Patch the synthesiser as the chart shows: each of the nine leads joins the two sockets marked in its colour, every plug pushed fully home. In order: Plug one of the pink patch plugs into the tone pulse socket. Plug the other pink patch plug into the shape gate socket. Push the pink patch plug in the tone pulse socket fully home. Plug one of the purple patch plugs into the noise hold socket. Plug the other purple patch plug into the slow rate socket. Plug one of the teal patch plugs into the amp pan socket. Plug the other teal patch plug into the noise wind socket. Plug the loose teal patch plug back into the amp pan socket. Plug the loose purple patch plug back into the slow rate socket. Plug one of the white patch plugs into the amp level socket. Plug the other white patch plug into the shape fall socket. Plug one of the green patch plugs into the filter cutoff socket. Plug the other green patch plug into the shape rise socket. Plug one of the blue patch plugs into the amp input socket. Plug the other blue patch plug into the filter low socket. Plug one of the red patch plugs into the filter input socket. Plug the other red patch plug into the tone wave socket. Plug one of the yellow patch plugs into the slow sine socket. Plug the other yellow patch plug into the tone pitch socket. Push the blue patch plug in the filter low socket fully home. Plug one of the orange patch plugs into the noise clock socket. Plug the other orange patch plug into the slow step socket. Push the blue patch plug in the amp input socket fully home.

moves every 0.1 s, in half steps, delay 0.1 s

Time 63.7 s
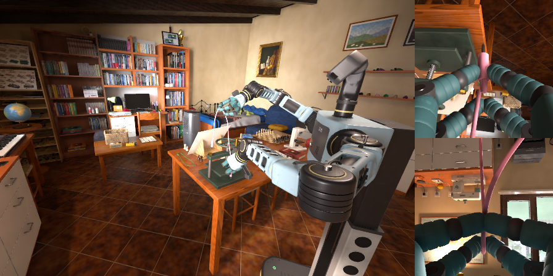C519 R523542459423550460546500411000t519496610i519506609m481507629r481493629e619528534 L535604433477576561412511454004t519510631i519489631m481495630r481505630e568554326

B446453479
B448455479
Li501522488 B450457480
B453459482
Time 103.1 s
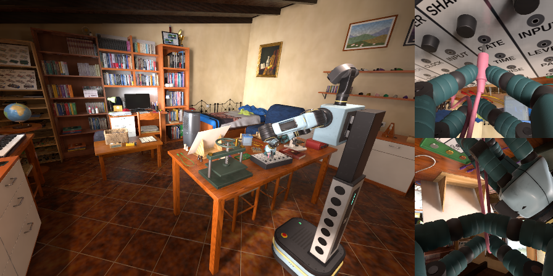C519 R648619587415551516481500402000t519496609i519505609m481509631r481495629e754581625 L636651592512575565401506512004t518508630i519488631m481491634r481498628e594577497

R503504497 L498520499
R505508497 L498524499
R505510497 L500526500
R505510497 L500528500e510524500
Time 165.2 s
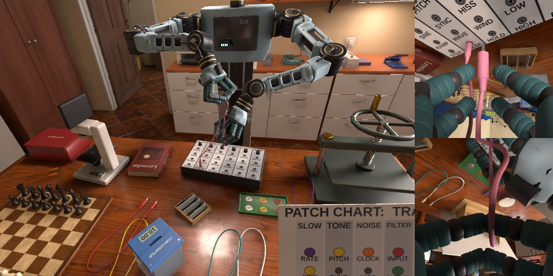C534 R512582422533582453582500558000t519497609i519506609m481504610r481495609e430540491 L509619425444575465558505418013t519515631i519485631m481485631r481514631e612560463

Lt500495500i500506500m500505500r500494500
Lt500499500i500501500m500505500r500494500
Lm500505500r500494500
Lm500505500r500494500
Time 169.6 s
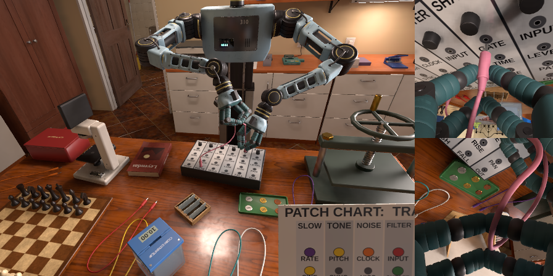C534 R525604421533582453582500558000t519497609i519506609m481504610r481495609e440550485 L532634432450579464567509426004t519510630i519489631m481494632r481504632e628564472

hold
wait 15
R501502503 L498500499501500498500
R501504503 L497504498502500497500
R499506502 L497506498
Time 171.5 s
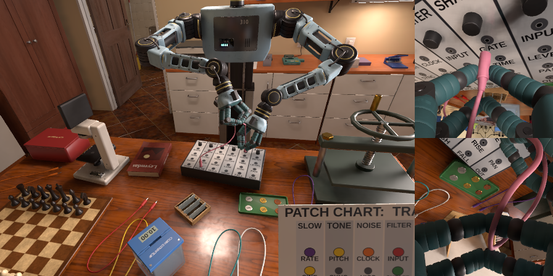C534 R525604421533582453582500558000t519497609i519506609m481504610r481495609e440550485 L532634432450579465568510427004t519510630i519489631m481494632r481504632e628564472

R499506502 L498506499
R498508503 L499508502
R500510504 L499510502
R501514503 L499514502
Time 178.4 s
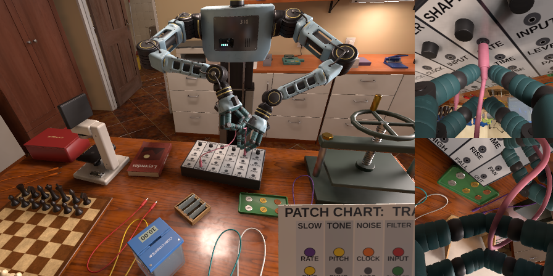C534 R525609422533582453582500558000t519497609i519506609m481504610r481495609e441552485 L532635433449577462559500419005t518511631i519489632m481493632r481507632e629564473

L497500498t500490495i500518492m500517491r500483491
L497502498t500481488i500535479m500532478r500469478
L498504499t500474481i500544465m500540464r500460464
L499508502t500472481i500542466m500541464r500460465
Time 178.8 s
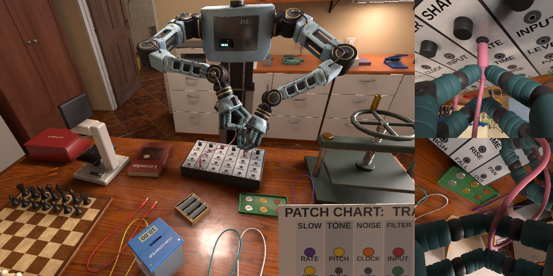C534 R525609422533582453582500558000t519497609i519506609m481504610r481495609e441552485 L531635433448577462559500419001t518508630i519491631m481495631r481505631e628564473

L500510500m500540465
L498514499t500476485i500537470
L498518499i500538469
L499522497
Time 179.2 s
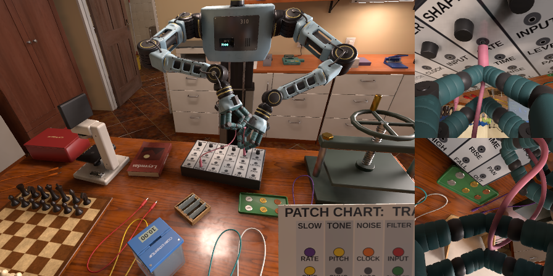C534 R525609422533582453582500558000t519497609i519506609m481504610r481495609e441552485 L532635433448577462559500419000t518504628i519494629m481495631r481504631e628564473

L499526497
hold
hold
hold
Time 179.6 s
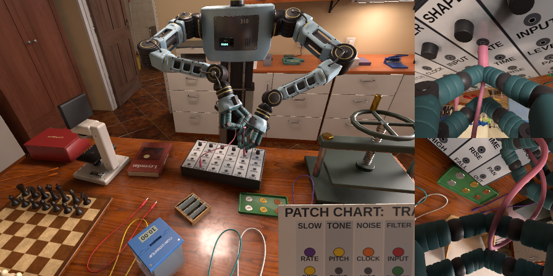C534 R525609422533582453582500558000t519497609i519506609m481504610r481495609e441552485 L532635433448577462559499419000t518504628i519494629m481495631r481504631e628564473

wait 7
L498524496
L498518496t501480487i500534474m500536471r500465471
L498512496t501495496i500516490m500517488r500484488
L498506496t501510502i500493500m500493499r500508499
L498500496t501515503i500486502m500485500r500515501e498494496
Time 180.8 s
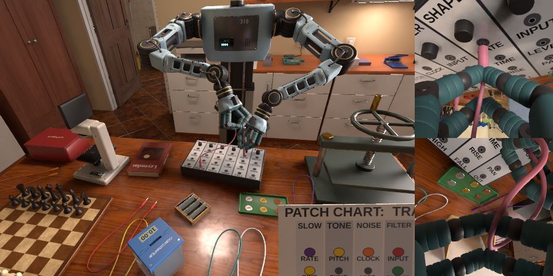C534 R525609422533582453582500558000t519497609i519506609m481504610r481495609e441552485 L532635433448577463558500419000t518505628i519494629m481495631r481505631e628564473

L498496499500500500500t500517504i500482503
L499494502501502498500t500510502i500482504r500510501
L500494507502502497500t500503500i500490501
L502494508t500499500i500499500
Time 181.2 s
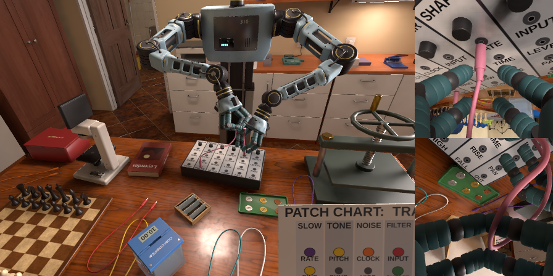C534 R525609421533582453582500558000t519497609i519506609m481504610r481495609e441552485 L531635432449578463558500419025t518521631i519480631m481482631r481518631e628563472

Li500503500
L500498504501500498500
L499498502
hold
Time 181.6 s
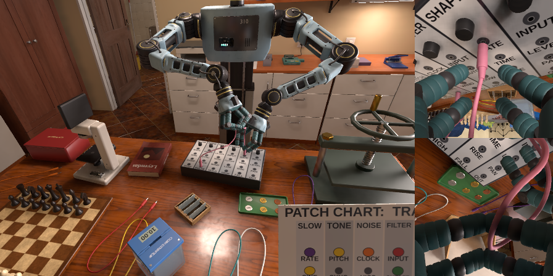C534 R525609422533582453582500558000t519497609i519506609m481504610r481495609e441552485 L532634433450579464558500419026t518520631i519479631m481480631r481520631e628562472

Li500501500
hold
hold
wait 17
L499502502498500503500t500495500i500505500m500505500r500496500
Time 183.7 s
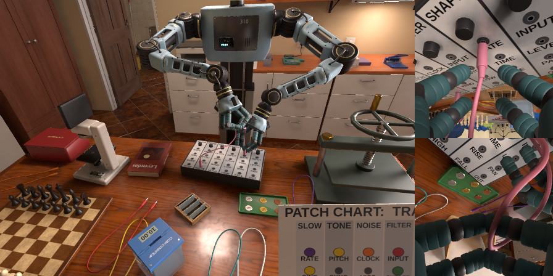C534 R525609422533582453582500558000t519497609i519506609m481504610r481495609e441552485 L532634433450579464558500419024t518520631i519480631m481480631r481520631e628562472

L499502502496500507500
Lt500495500i500505500r500496500
Lt500495500i500505500m500505500r500496500
Lt500495500i500505500m500505500r500496500
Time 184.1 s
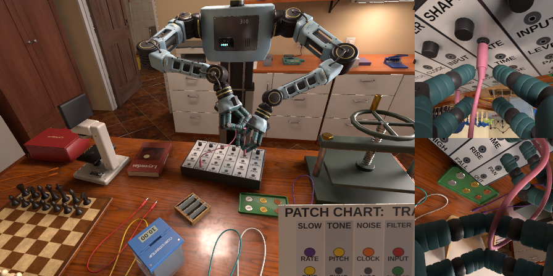C534 R525609422533582453582500558000t519497609i519506609m481504610r481495609e441552485 L532634433448577463558500419014t518515631i519485631m481485631r481516631e628563473

Lt500495500i500505500r500496500
Lt500495500i500505500m500505500r500496500
Lt500495500i500503500m500505500r500496500
L500500500t500500499i500500499r500496500
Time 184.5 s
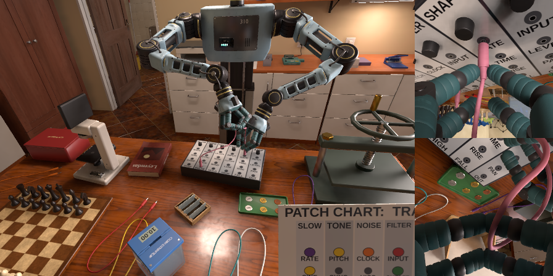C534 R525609422533582453582500558000t519497609i519506609m481504610r481495609e441552485 L532634433448577463558500419005t518510632i519489632m481490631r481512631e629563473

L498500499i500500499m500505500r500496500
L498502499t500501499r500496500
L498504499r500496500
L500508500t500495498i500509496m500507496r500493496
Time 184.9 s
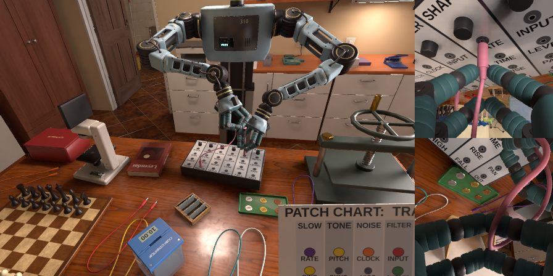C534 R525609422533582453582500558000t519497609i519506609m481504610r481495609e441552485 L532635433448577463558500419006t518510631i519488631m481494631r481508631e628563473

L499512502t500487494i500520490m500519489r500482489
L501514503t500485493i500524488m500523486r500478487
L502516501t500483491i500527485m500525483r500475484
L503518499t500481490i500530482m500529480r500472481
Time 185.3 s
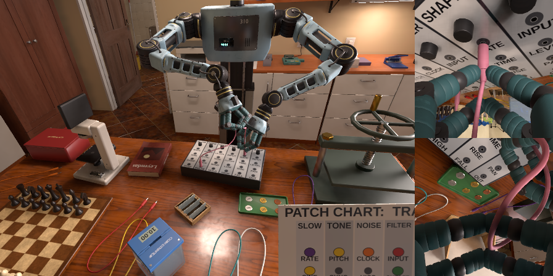C534 R525609422533582453582500558000t519497609i519506609m481504610r481495609e441552485 L531635433447577463558500418002t518508630i519490630m481496630r481506630e628564473

L503520499500498500500t501478487i500533478m500532476r500468477
Lt501476485i500536474m500535472r500465473
Lt501474484i500539470m500537468r500463469
Lt500475484
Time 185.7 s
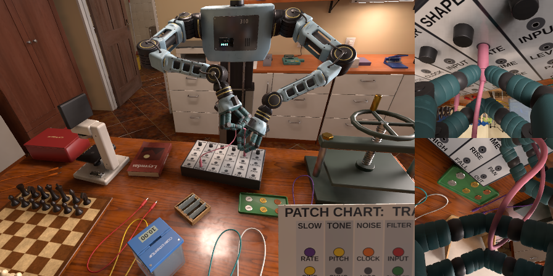C534 R525609422533582453582500558000t519497609i519506609m481504610r481495609e441552485 L531637433447576463558501419001t518507629i519490630m481496630r481506630e628565473

hold
hold
hold
L503510499498500499500
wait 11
L501510498t501477485i500537473m500535471r500465472
L501508498t501491494i500521487m500517487r500482487
L501506498t501513501i500493500m500488500r500511500
L501504498t500524502i500478501m500472501r500526501
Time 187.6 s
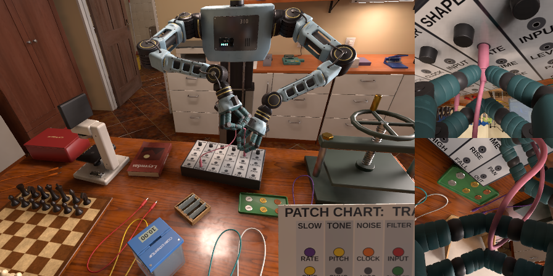C534 R525609422533582453582500558000t519497609i519506609m481504610r481495609e441552485 L531637433447577463558500419002t518509629i519491629m481496629r481506629e628565473

L504494498t500525502i500475502
L505478503t500515501i500479501
L507456507t500505500i500492500e515476498
L510436511t500500501i500499500e523464498
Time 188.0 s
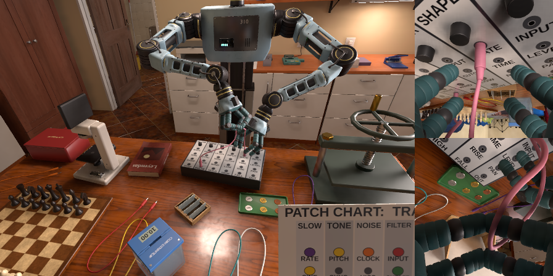C534 R525609421533582453582500558000t519497609i519506609m481504610r481495609e441552485 L532636432448577462558500419050t518533631i519467631m481470631r481530631e628565473

L511418512t500499500e527456498
L517406515e533452504
L525398520e543450515
L535392527e549444523
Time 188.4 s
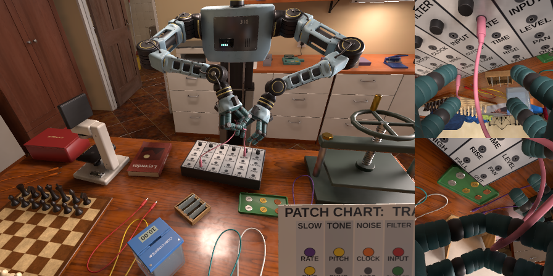C534 R525609421533582453582500558000t519497609i519506609m481504610r481495609e441552485 L534622434448576462559500419048t518532631i519468631m481468631r481531631e633558473

L542388524e552440530
L543384515e547438531
L540382496
R500500500503500502500 L535380482503500499500
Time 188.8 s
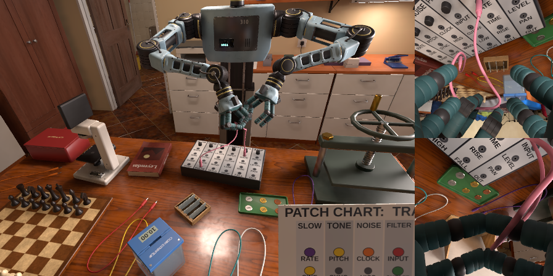C534 R525609422533582453582500558000t519497609i519506609m481504610r481495609e441552485 L541603437448576462559500419048t518532631i519468631m481468631r481531631e641548478

R500502496515500509500 L532378482507500493500
R501506491528500520500 L529376495511498486500
R505508489540500530500 L529374511516498477500
R505508489547500534500 L528376520519496474500
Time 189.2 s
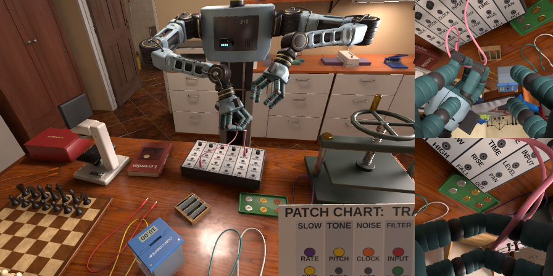C534 R525610420527588461582500558000t519497609i519506609m481504610r481495609e444551483 L547583435452580464559500420048t518532631i519468631m481468631r481531631e645540481

R504506493545498533500 L522392518518498476500e478450475
R504502498536498525500 L514414511515498479500e475456473
R502500501523500516500 L507446504
L501472503
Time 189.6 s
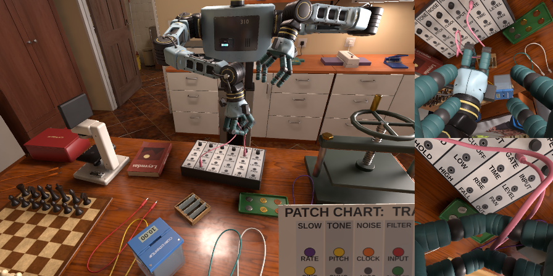C534 R526612419511598485581500558000t519497609i519506609m481504610r481495609e459548477 L551566437464589472561499421048t518532631i519468631m481468631r481531631e643532478

hold
hold
hold
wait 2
R496500502
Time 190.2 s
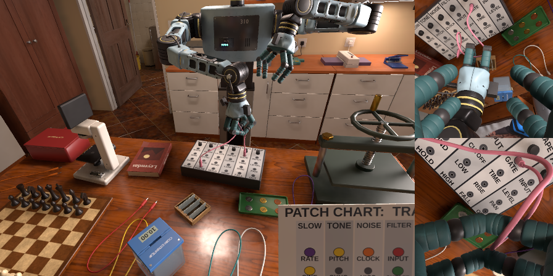C534 R526612419509599488581500558000t519497609i519506609m481504610r481495609e463547476 L552564437465590473561500421048t518532631i519468631m481468631r481531631e641530477

R493500503 L498500503
hold
hold
hold
hold
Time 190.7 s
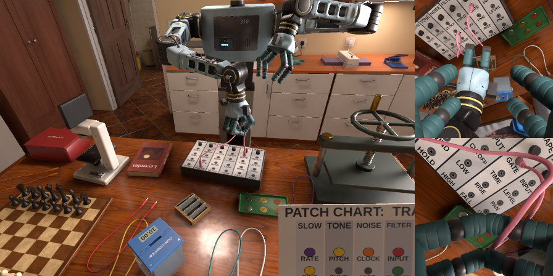C534 R525612419509599488581500558000t519497609i519506609m481504610r481495609e463547476 L552564437465590473561500421048t518532631i519468631m481468631r481531631e641530477

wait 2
Rt500509492i500481485m500481485r500519485
Rt500501507i500492504m500494504r500506504
Rt500477522i500530525m500531524r500470524
Rt500448522i500558521m500559520r500442520
Rt500447513i500554513m500555512
Rt500463501
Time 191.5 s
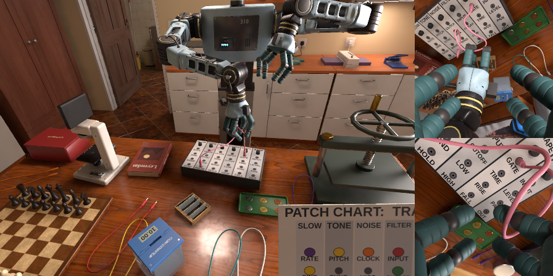C534 R525612419509599487581500558038t519474631i519528631m481527632r481473631e463547476 L552564437465590473561500421048t518532631i519468631m481468631r481531631e641530477

Ri500517497m500517497r500483497
Rt500492498m500508498
hold
Rr500498499
